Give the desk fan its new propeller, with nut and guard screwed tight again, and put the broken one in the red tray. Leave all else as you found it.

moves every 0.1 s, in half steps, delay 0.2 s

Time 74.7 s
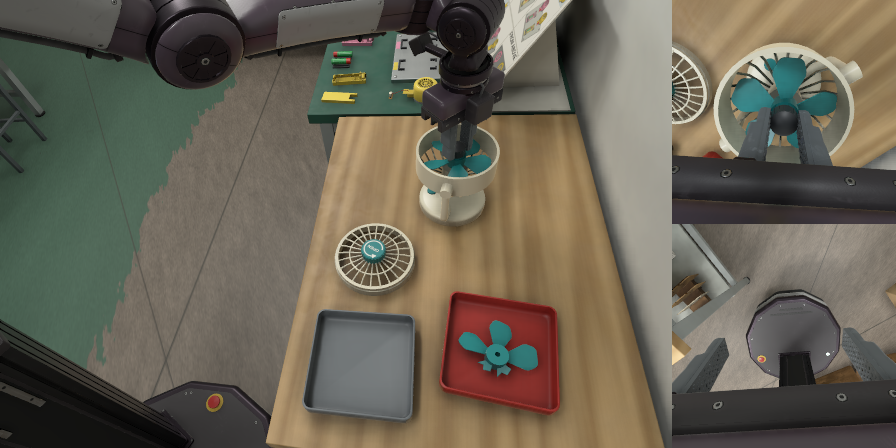C551 R439627234500600500437500422110e348575233 L533626381500600499591500542025e456548357

L496502498501612499500
L496500498501600499500
L496500498500580500500e507490502
L494498500500546500500
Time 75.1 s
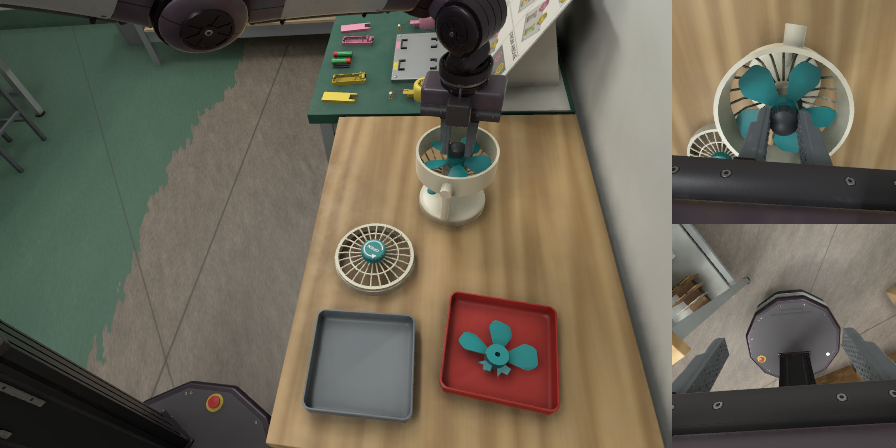C551 R439627233500600500437500422110e348575233 L533626381500600500590499457025e459542361

hold
hold
L496498498500502500516
hold
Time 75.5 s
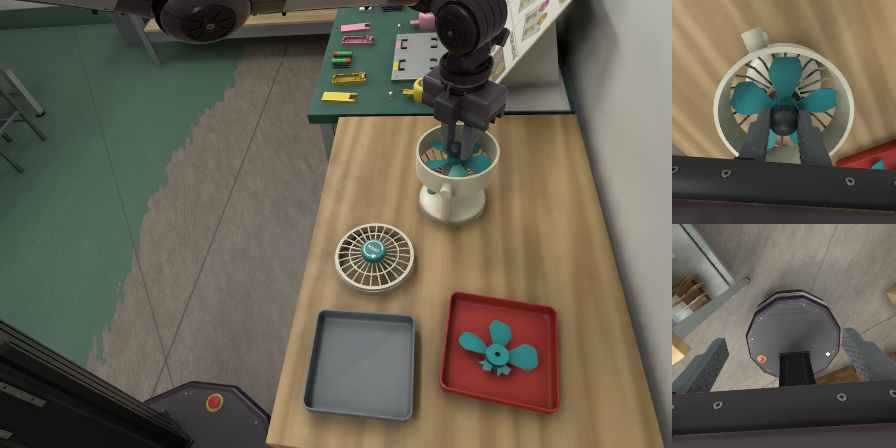C551 R439627233500600500437500422110e348575233 L533626381500600500568499427025e460540362

hold
hold
L496498498
hold
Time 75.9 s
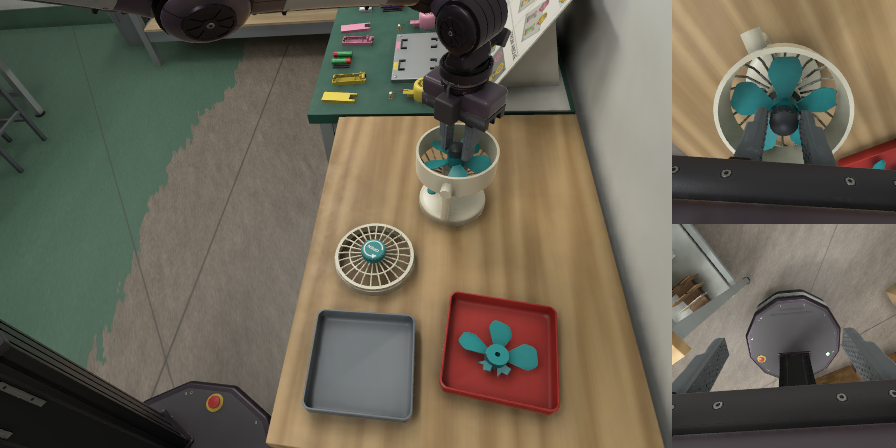C551 R439627234500600500437500422110e348575233 L533626381500600499568500426037e460540362

L494496500500492500500
L494494500500460500500
L496494498500426500500
L496496498500404500500
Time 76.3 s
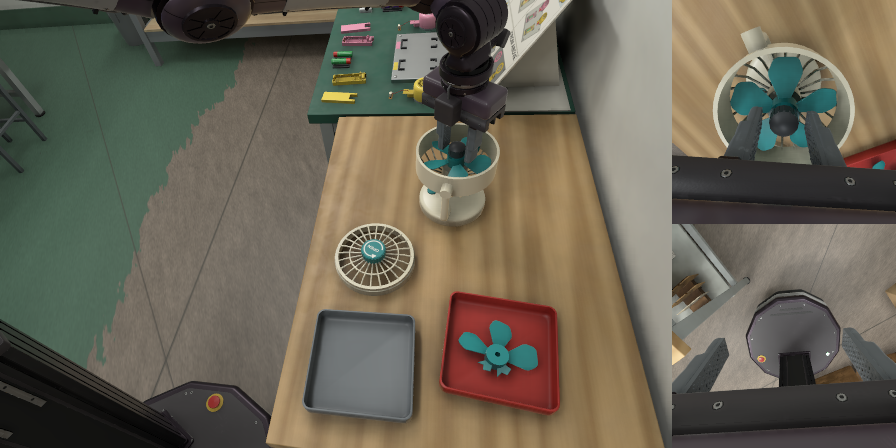C551 R439627233500600500437500422110e348575233 L533626381500600499569500428041e460540362

L496496498500392500500
L496498498500386500500e490528480
L496498498500386500500
L494498497500388500500
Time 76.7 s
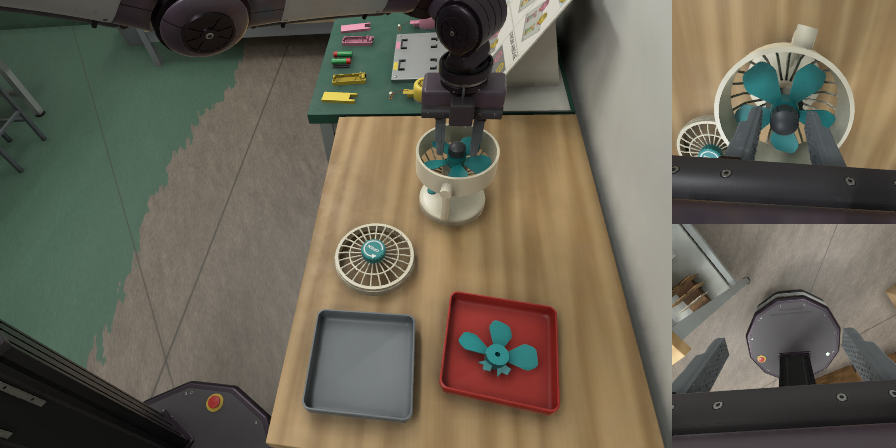C551 R439627234500600500437500422110e348575233 L533626381500600499599500489041e458544361

L497496500501388501500
L497498500500388500500
L496498498500388500500
L496498498500386500500
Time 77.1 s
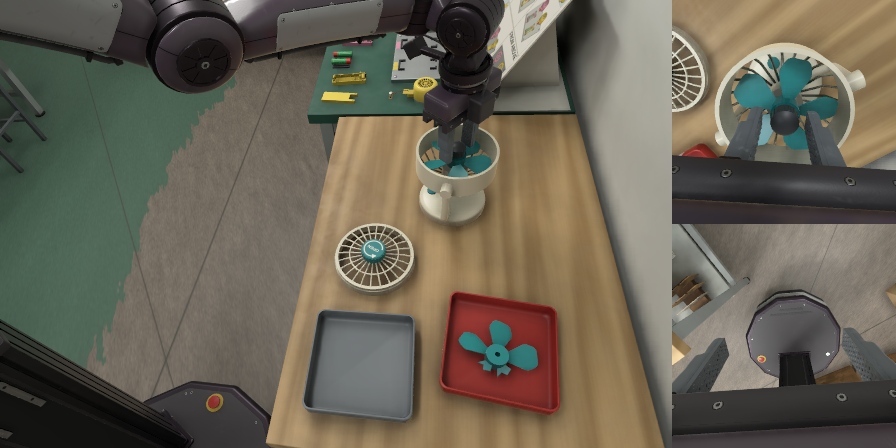C551 R439627233500600500437500422110e348575233 L532625381500600500572500570041e455551355

L499496499500388500500
L497498500500388500500
L497498500500388500500
L496498498500388500500
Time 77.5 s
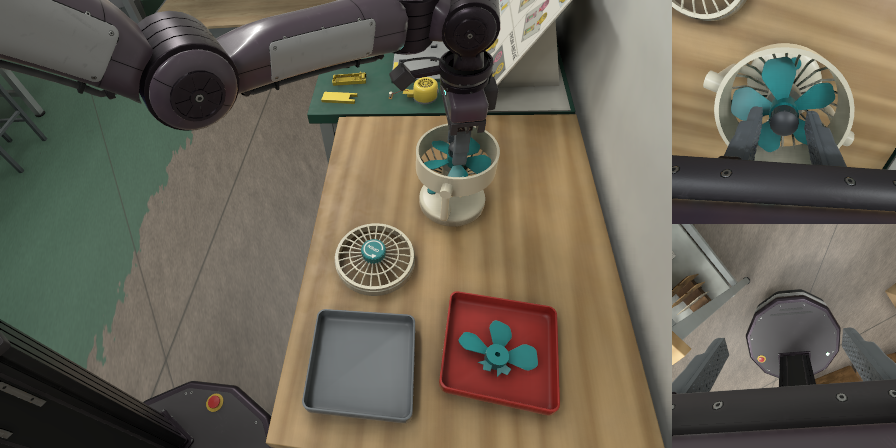C551 R439627234500600500437500422110e348575233 L532626381500600499492501600041e452557348

L497496500500388500500
L497498500501388501500
L497498500501388501500
L497498500501388499500
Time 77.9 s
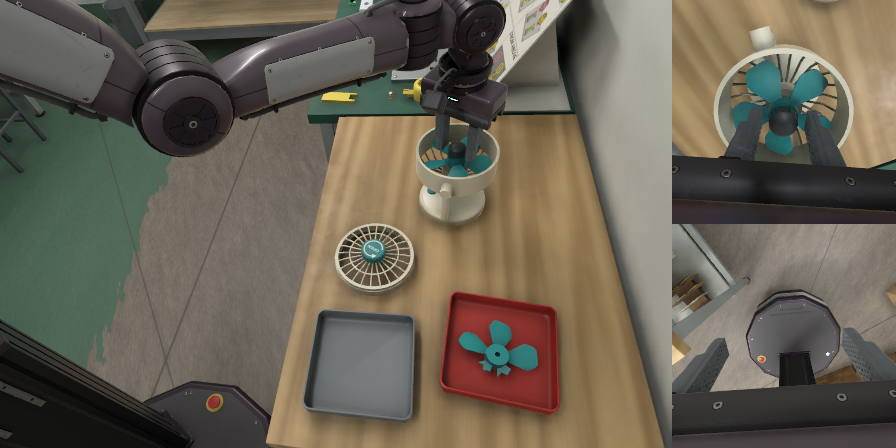C551 R439627234500600500437500422110e348575233 L532626381500600499418501558041e451560343

L497496500501388499500
L497496500500388500500
L497498500500388500500
L496498501500388500500
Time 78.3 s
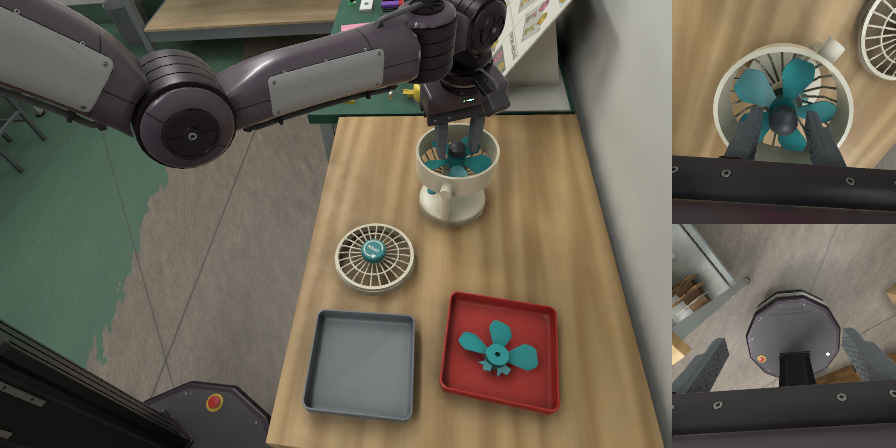C551 R439627234500600500437500422110e348575233 L532626381501600500403500474041e452560339

L494498500500388500500
L497496500501388501500e530480494
L497496500500388503500
L497496500500388500500
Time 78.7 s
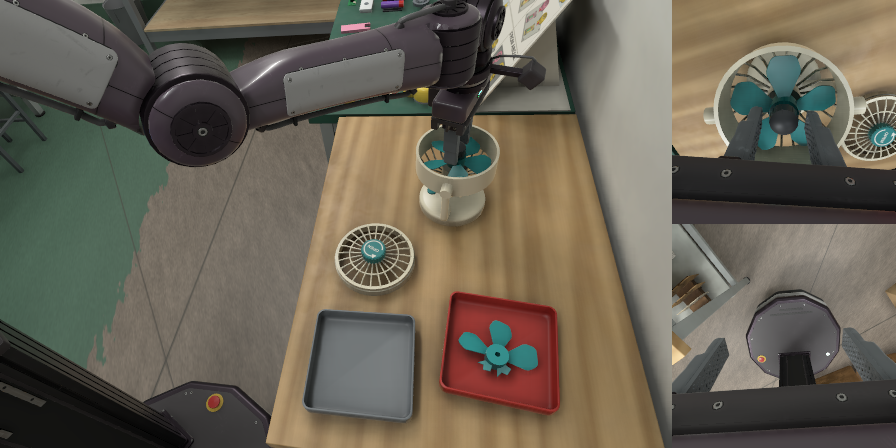C551 R439627234500600500437500422110e348575233 L532626381501600500458500409041e457557337

L496498498500390500500
L496498498500410500500
L496496498500434500460
L494496500501464501500
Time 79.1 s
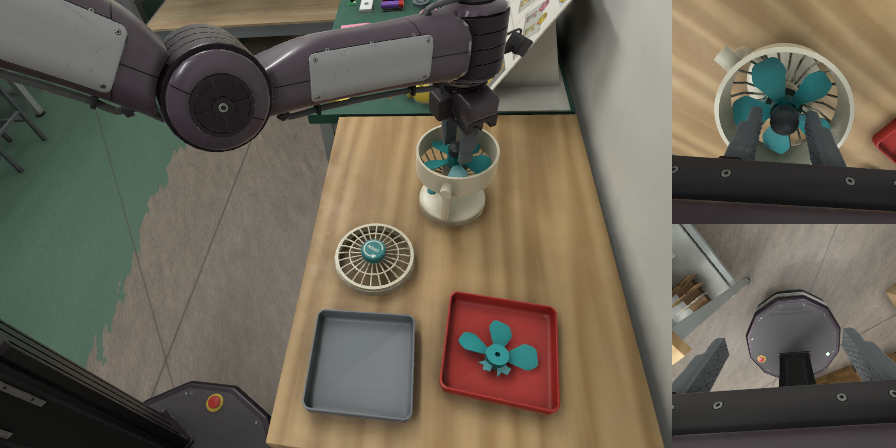C551 R439627234500600500437500422110e348575233 L533626381500600500542499409041e465551335

hold
L496498498500500500500
hold
hold
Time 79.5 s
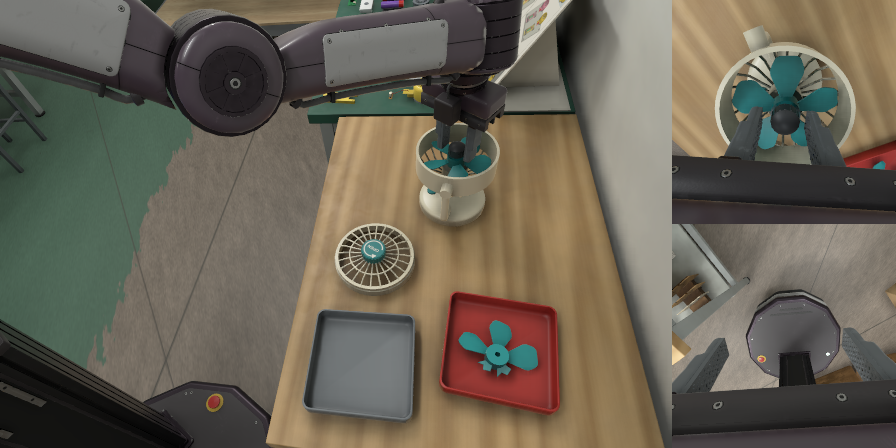C551 R439627233500600500437500422110e348575233 L532626381500600500569500427034e467548335

L497498500500506500500
L497500500499532499500e487510504
L497504500499564499500
L494504500500592500500
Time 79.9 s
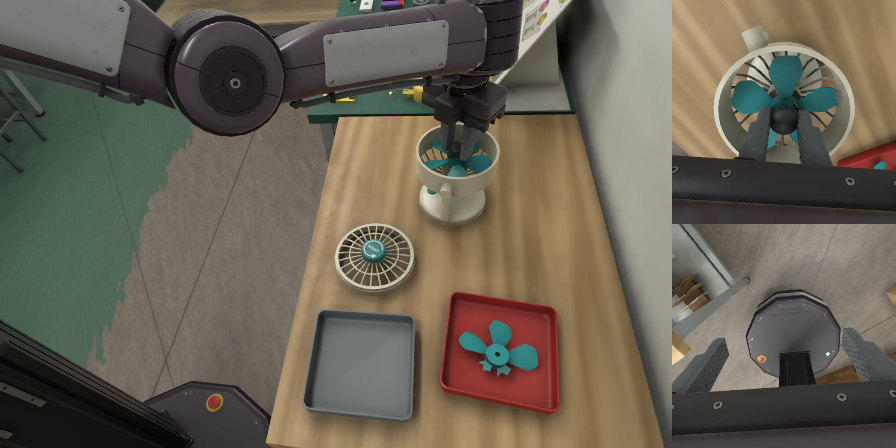C551 R439627233500600500437500422110e348575233 L532626381500600500567500426025e468548335

L494506500500608500500
L496506498500614500500
L496506498500616500500
L496506498500616500500
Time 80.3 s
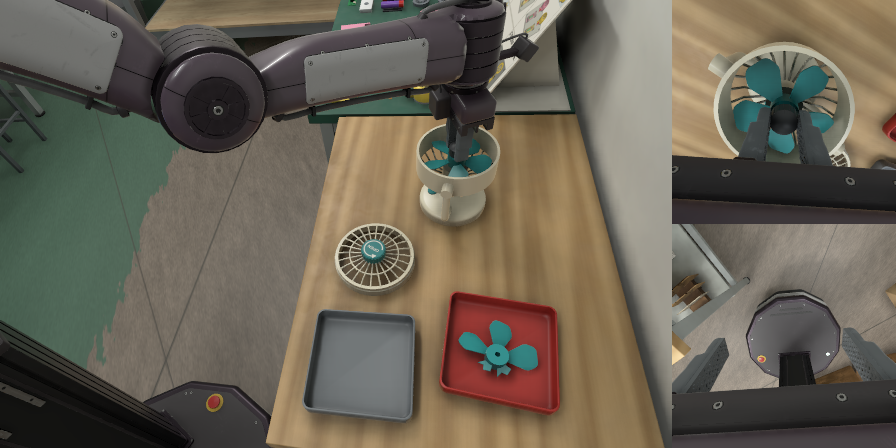C551 R438627233500600500437500422110e348575233 L533626381500600500510500400025e462554336

L496506498500616500500
L496506498500616500500
L494506497500616500500
L494506497500616500500
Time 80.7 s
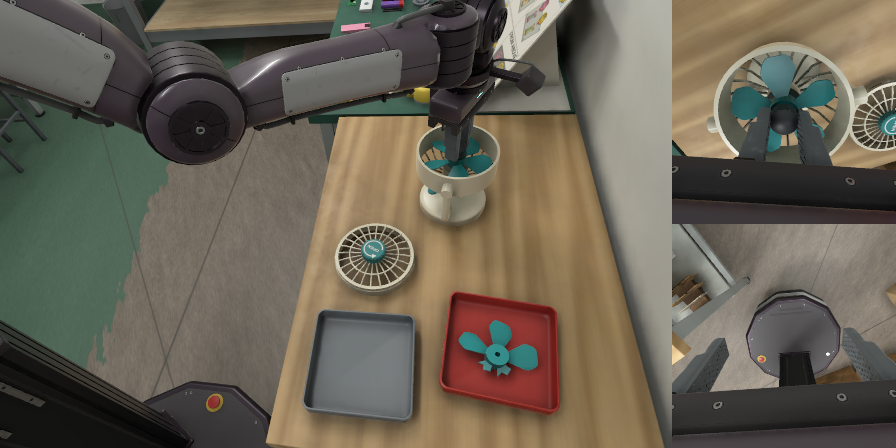C551 R438627234500600500437500422110e348575233 L533626381500600500429500429025e456558338

L494506497500616500500
L494506497500614500500
L494506497500616500500
L492506497500616500500
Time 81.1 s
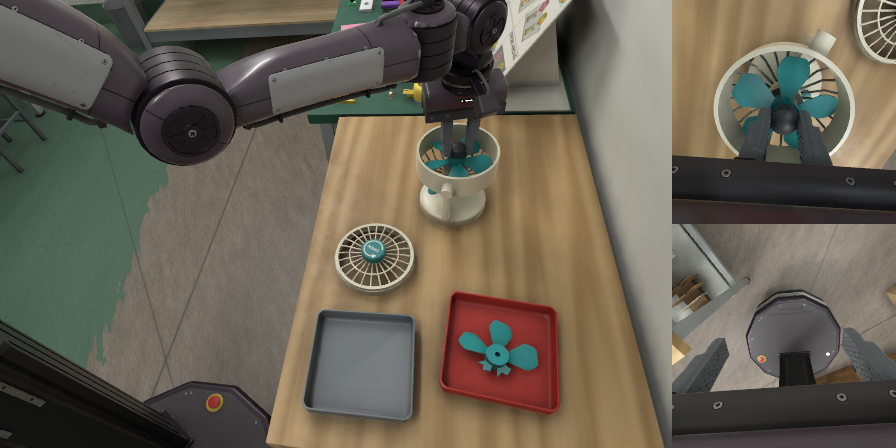C551 R439627234500600500437500422110e348575233 L533626382501600500401501510025e452560340

L492506497500616500500e502490528
L492506497501616501500
L492506497500616503500
L492506497500616503500
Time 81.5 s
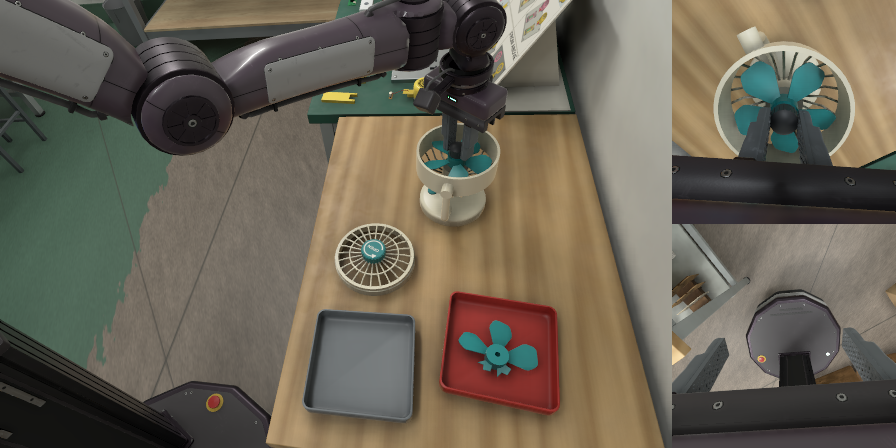C551 R439627233500600500437500422110e348575233 L533626381501600500445500583025e451559345

L493506498501614501500
L493506498501616501500
L493506498500616500500
L492506500500616500500
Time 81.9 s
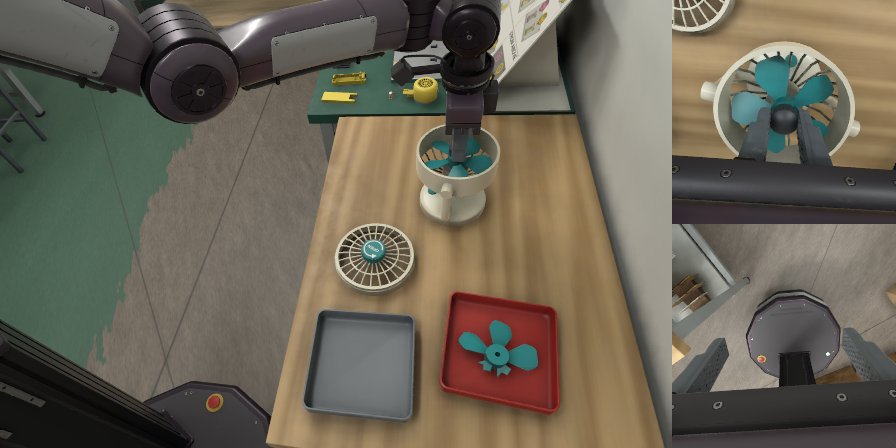C551 R438627233500600500437500422110e348575233 L533626381501600500529500596025e453554352

L492506500501616501500
L492506500503616500500
L493504498501616499500
L494504500500614500500
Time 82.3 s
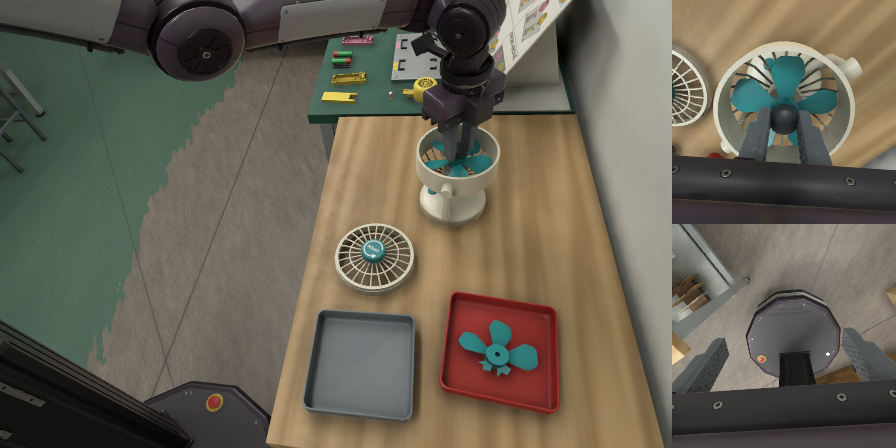C551 R438627233500600500437500422110e348575233 L533626381500600500592500538025e457547358

L494502500500612500500
L494500500500600500500e508486503
L494500500500580500500
L494500500500546500500
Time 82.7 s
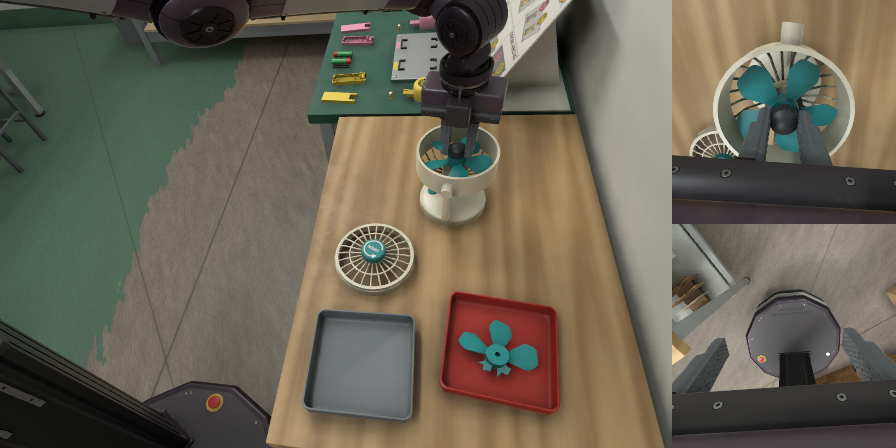C551 R438627233500600500437500422110e348575233 L533626381500600500589500454025e460541362

hold
hold
hold
L494498500500500500516
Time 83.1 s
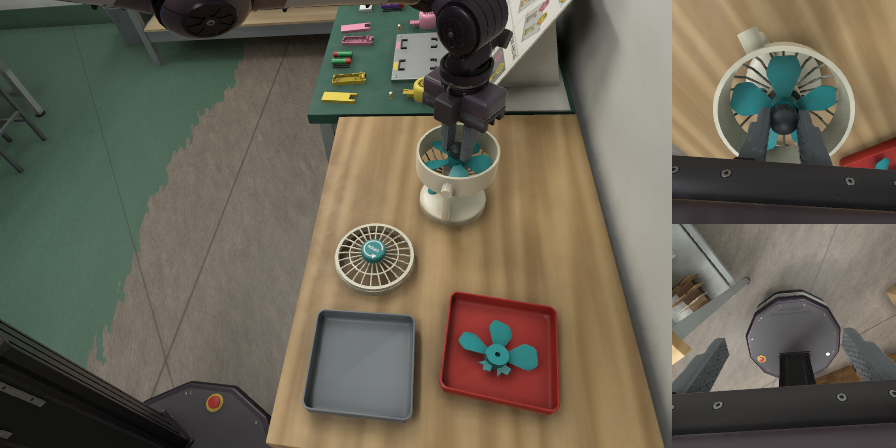C551 R439627233500600500437500422110e348575233 L533626381500600500565500424025e460539362

hold
hold
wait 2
L496498498
hold
